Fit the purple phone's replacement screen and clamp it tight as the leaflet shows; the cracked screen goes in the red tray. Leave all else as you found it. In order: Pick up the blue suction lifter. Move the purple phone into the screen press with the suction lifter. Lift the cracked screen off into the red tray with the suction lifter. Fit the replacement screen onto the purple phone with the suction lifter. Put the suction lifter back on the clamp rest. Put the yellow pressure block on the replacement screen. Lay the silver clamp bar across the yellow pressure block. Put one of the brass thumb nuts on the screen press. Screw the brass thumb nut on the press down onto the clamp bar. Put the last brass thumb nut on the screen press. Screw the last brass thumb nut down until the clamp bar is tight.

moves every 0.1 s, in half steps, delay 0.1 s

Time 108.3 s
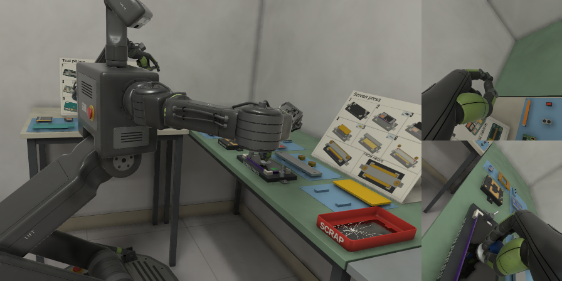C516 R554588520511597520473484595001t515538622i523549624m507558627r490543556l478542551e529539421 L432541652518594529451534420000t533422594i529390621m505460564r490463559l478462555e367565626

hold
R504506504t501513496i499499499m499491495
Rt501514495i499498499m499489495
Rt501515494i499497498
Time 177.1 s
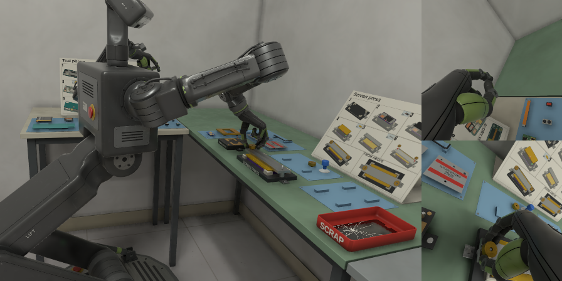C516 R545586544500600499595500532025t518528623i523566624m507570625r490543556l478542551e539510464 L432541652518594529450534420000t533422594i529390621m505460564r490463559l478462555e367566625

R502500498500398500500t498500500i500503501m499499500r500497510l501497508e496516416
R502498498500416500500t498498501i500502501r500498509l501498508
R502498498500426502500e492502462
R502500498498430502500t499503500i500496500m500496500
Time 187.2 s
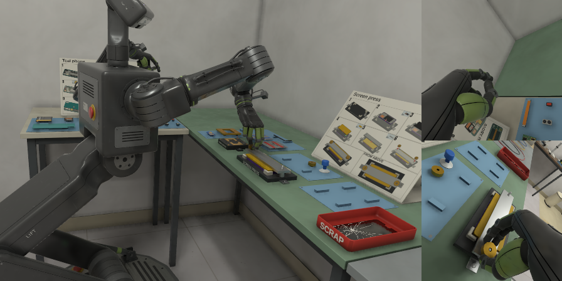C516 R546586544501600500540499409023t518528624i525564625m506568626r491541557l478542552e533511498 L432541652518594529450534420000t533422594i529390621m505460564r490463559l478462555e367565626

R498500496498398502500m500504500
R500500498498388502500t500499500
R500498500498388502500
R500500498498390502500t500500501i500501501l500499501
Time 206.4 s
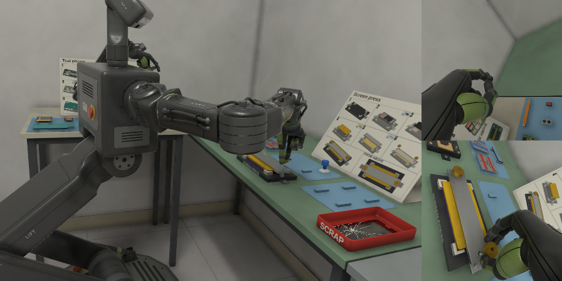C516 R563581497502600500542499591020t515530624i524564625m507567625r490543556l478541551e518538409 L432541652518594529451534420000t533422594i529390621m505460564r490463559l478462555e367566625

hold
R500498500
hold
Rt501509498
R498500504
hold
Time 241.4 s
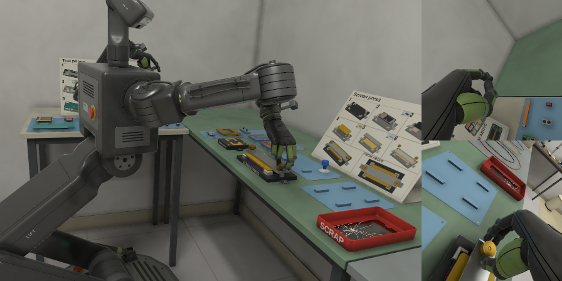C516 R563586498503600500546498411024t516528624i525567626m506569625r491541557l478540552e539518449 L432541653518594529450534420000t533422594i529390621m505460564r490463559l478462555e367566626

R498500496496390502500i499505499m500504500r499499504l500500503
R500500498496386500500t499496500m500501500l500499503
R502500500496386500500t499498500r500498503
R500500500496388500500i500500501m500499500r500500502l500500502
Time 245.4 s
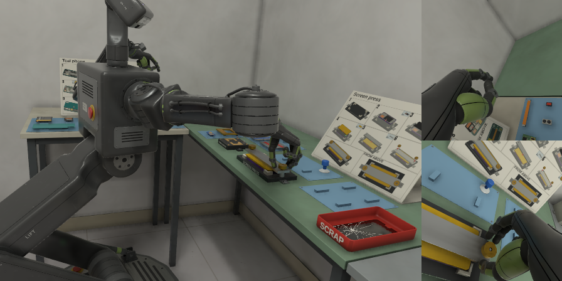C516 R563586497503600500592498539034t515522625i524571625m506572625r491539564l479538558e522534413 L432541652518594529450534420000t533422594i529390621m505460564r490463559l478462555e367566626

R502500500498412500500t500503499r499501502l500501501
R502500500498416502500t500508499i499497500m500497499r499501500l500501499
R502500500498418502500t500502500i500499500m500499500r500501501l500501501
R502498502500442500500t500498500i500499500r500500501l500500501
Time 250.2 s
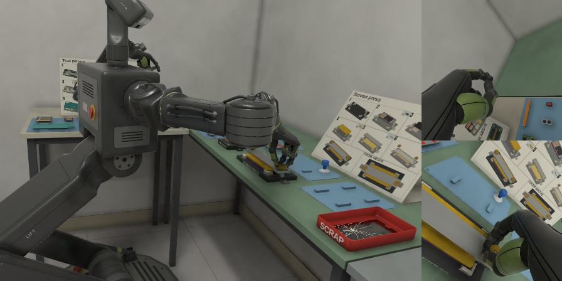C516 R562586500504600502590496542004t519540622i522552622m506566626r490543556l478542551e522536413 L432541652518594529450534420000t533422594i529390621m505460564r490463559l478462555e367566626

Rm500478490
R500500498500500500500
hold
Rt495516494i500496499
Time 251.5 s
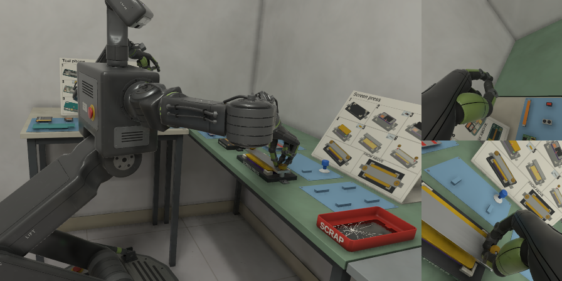C516 R562586500504600502590496542008t517536623i522553623m510567625r490543556l478542551e522535413 L432541652518594529450534420000t533422594i529390621m505460564r490463559l478462555e367566626

Rt497484501i501516502m498509499r500499503l500499503
Rt498486501i501513502m497504500r500498507l501498506
Rt499495500m498499500r500499504
Rt500500501i500503501r500500504l500500503
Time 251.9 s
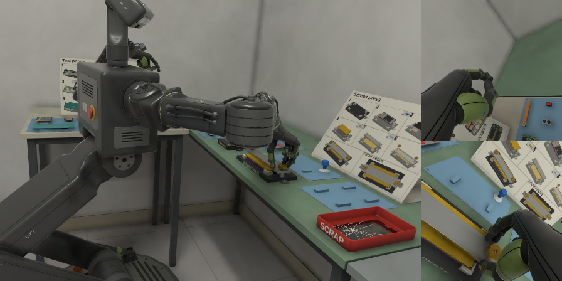C516 R562586500504600502590496542035t515521624i524569625m507573625r490541562l479540556e522536413 L432541652518594529450534420000t533422594i529390621m505460564r490463559l478462555e367566626

R500498500500498500500t500503500i500501500m499497500r500499504l500499503
R502500496496476502500t500505500i500498500m500499500
R502502492494444502500t500502500i500499500m500498500
R502502490496422500500t500503500i500498500m500499500
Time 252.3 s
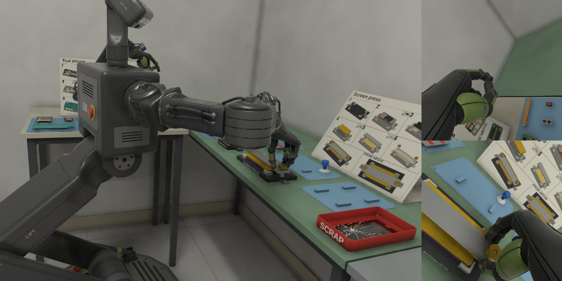C516 R562586499503600500580498559030t515525624i524569625m506571625r490540566l479539559e520537411 L432541652518594529451534420000t533422594i529390621m505460564r490463559l478462555e367566625

R502500494498418500500t500499500i500501500
R502500498498426500500
R502500500498456498500i500502500
Ri500501500
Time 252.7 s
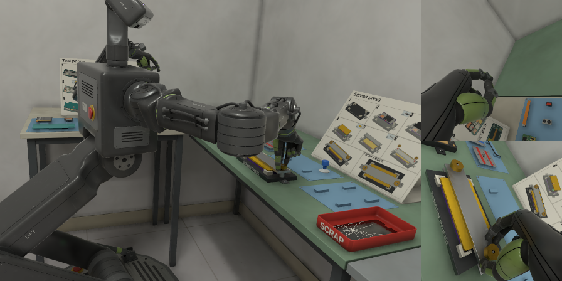C516 R562586498503600501543498590031t515524624i524570625m506570625r490540566l479539559e518539409 L432541652518594529451534420000t533422594i529390621m505460564r490463559l478462555e367566625

R500500500500498500500
hold
hold
R504500498t500501500i500499500
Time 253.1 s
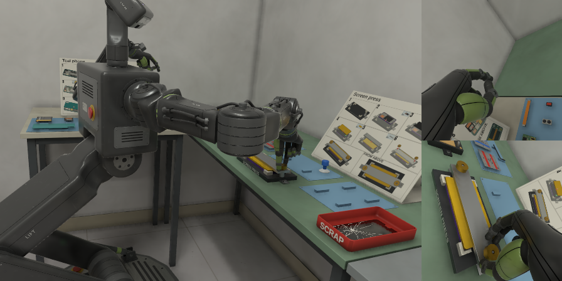C516 R562586498503600501543498590031t515524624i524570625m506570625r490540566l479539559e518539409 L432541652518594529451534420000t533422594i529390621m505460564r490463559l478462555e367566626

R506498496t501508499i500496499m500497499r500500499l500501499
Rt502521494i499490497m500491497r500500497l501501498
Rt504533487i498483495m499484494l501500497
Rt504537482i498482494m499483493r500500497l501500497
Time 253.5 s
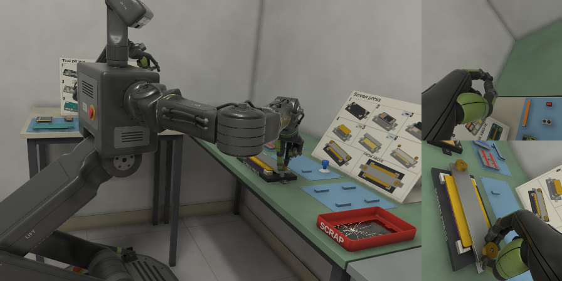C516 R563586497503600501543498590019t516530623i523563624m506567624r490540564l479539557e518539409 L432541652518594529450534420000t533422594i529390621m505460564r490463559l478462555e367566626

R502498504500504500500t504535483i498485495m499483493r500500497
R502498502500524500500t504536483i498484495m500481493r500500497l500500498
R502498502502544500500i497485495r500500497l500500498
R502498502502554500500m500481492r500500497l500501498
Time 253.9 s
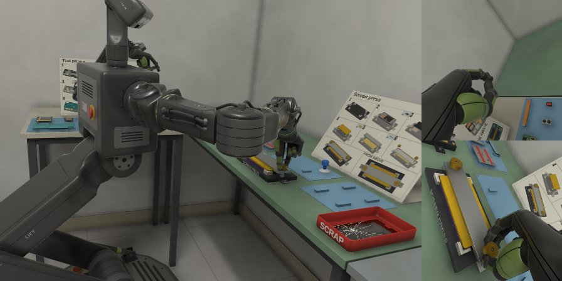C516 R563586497503600501557498582018t514531623i524562624m507567625r491540560l479539554e517539408 L432541652518594529451534420000t533422594i529390621m505460564r490463559l478462555e367566626

R504498502502558500500t507536482l500501498
R506498500502558500500
R506498498502558498500t506534484i498489495r499501499l500501498
R508498496500560498500t508532485i498490496e525480527
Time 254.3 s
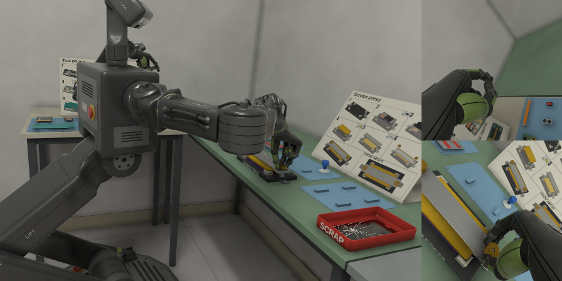C516 R562586498503600501585497553016t511532623i523559623m508568625r490540558l479540552e520538411 L432541652518594529451534420000t533422594i529390621m505460564r490463559l478462555e367566626

R502500498500492500500e498502496
Rt512531485i499492497m497479490r500501499l500501499
hold
R504500498
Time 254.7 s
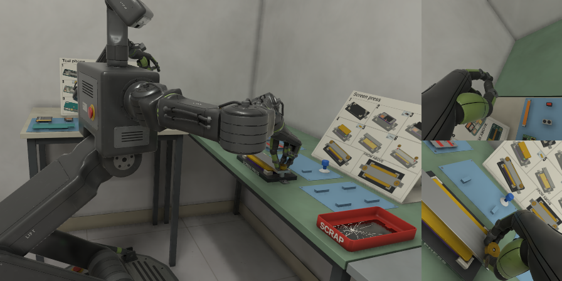C516 R562586498503600502583497556015t513533622i524559624m506568625r490541557l478542551e519538410 L432541652518594529451534420000t533422594i529390621m505460564r490463559l478462555e367566625

Ri498491496r500502499
R504500498500504502500t510531486
R504500498500514500500
R504500498500526500500
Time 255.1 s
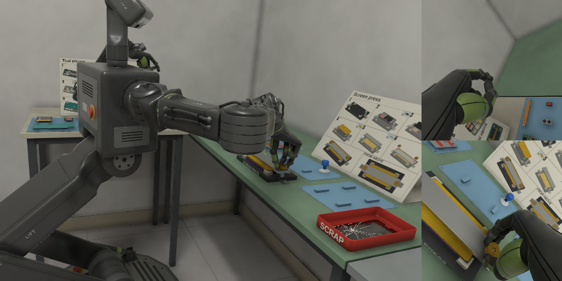C516 R562586499503600502584497553007t522540621i523557623m506567624r490543556l478542551e520538411 L432541652518594529451534420000t533422594i529390621m505460564r490463559l478462555e367566625

R504500494500522500500t498526487i498488496m500479492
Rt495512494m500482493
Rt495510495m499483494
Rt495508496i499488496m499484494
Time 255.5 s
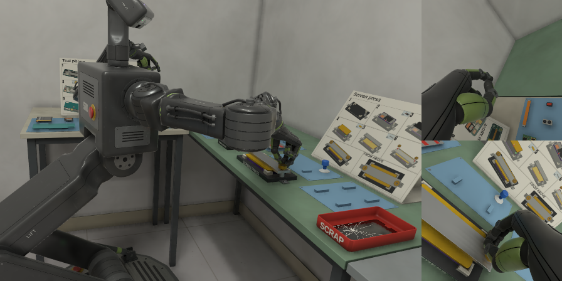C516 R563586499503600502589496546000t524552616i522558624m506563625r490543556l478542551e521537412 L432541653518594529451534420000t533422594i529390621m505460564r490463559l478462555e367566625

R500498496500500500500t494505499i499490497m499486495
Ri499489496m499485494
Rt495507497i498488496
Rt495508497m499485494
R500498498500500500500
Rt495508496i499487495
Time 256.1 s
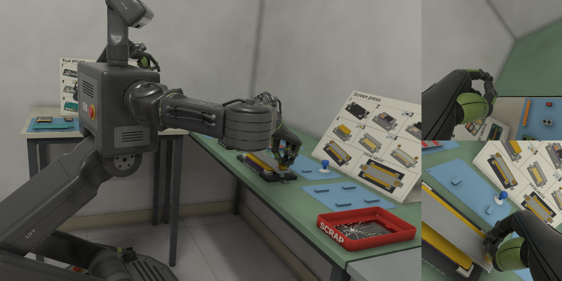C516 R563586500504600503589495546000t524551618i523558625m506562626r490543556l478542551e522537412 L432541652518594529450534420000t533422594i529390621m505460564r490463559l478462555e367566625

Rt495509495
Rm500486493
Rt495508495i497488496
Rt495504497i497491497m499488495r500500501l500500501
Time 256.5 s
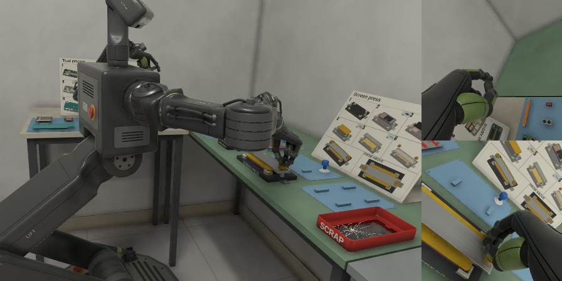C516 R564586500504600503589495546000t523551618i524558625m507560625r490543556l478542551e522537412 L432541652518594529450534420000t533422594i529390621m505460564r490463559l478462555e367566625

Rt493490502i499501500m499498498r500498503l500500503
Rt492474505i501513501m500509499r500499505l501498506
Rt492469506i501517502m500513500r500499505
Rt491467506i501513501m500512501r500499504l500499503
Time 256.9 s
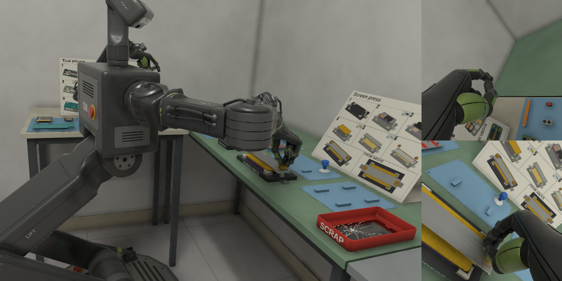C516 R564585500504600504589495546006t522543619i523565626m507564624r490541560l478541555e522537412 L432541652518594529451534420000t533422594i529390621m505460564r490463559l478462555e367566625

Rt491472504i500505500m500506501r500500502l500500502
Rt497490501m500501500r500500502
Rt500502500i500499499r500500502l500500502
R498496498t502507500r500500502
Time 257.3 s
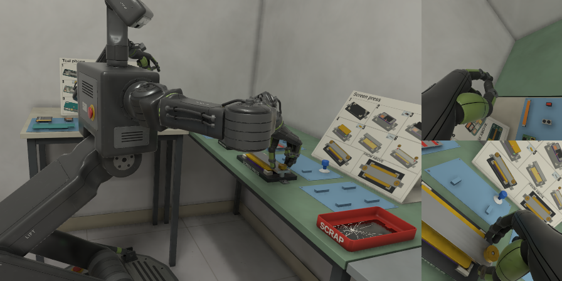C516 R563586499504600503589495545045t513513624i524574626m507573625r490541563l478540558e521537412 L432541652518594529450534420000t533422594i529390621m505460564r490463559l478462555e367566625

R496488492496500502500t501506500r500500502
R495468488496502502500r500499501l501499501
R497444486498502500500t500502500i500499500r500499501
R498432468498500494500t500490500i500511500m500511500
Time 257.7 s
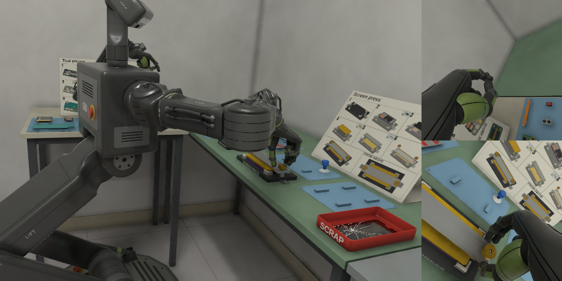C516 R562581498503600501589497545038t515520624i524573626m507573625r490540566l479539559e520537411 L432541652518594529451534420000t533422594i529390621m505460564r490463559l478462555e367566625

R497436438497500486500
R494444412497500480500
R493450402497500478500
R494456408497500478500
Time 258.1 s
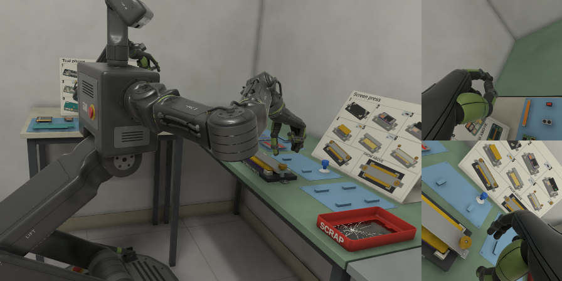C516 R562568483514599500588487545058t514510624i524584626m507583625r490540566l479539560e507544401 L432541652518594529450534420000t533422594i529390621m505460564r490463559l478462555e367566625

R496462420497500482500e432552467
R499470440497500486500
R500482460498500492500
R499490480498500496500
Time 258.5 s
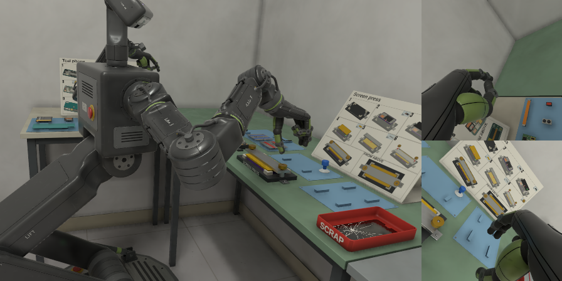C516 R561561468527596498586477545059t515510624i524584626m507583625r490540566l479539560e496552396 L432541652518594529451534420000t533422594i529390621m505460564r490463559l478462555e367566625

R502496494
hold
hold
hold
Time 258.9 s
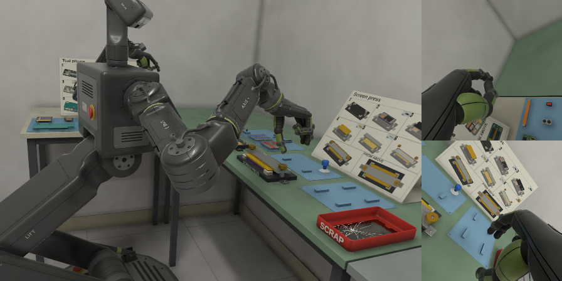C516 R561560466528596498586476546059t515510624i524584626m507583625r490540566l479539560e495553396 L432541652518594529451534420000t533422594i529390621m505460564r490463559l478462555e367566625

hold
hold
R502500504
hold
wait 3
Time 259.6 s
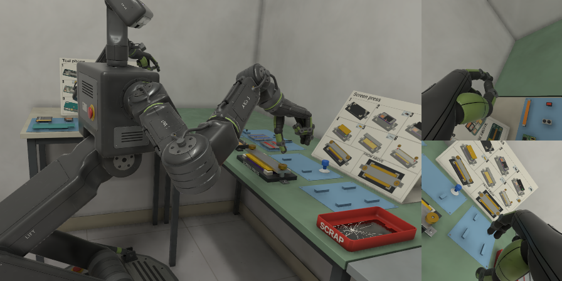C516 R561560466528596498586476546059t515510624i524584626m507583625r490540566l479539560e495552396 L432541652518594529451534420000t533422594i529390621m505460564r490463559l478462555e367566625

hold
hold
hold
hold
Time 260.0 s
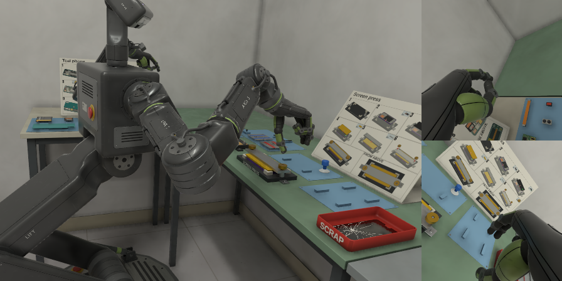C516 R561560466528596498586476546059t515510624i524584626m507583625r490540566l479539560e495552396 L432541652518594529451534420000t533422594i529390621m505460564r490463559l478462555e367566625

hold
hold
hold
hold
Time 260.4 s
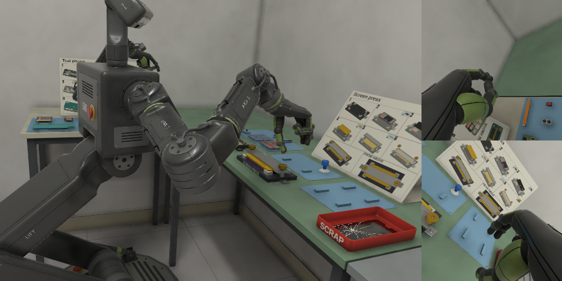C516 R561560466528596498586476546059t515510624i524584626m507583625r490540566l479539560e495552396 L432541652518594529451534420000t533422594i529390621m505460564r490463559l478462555e367566625

done
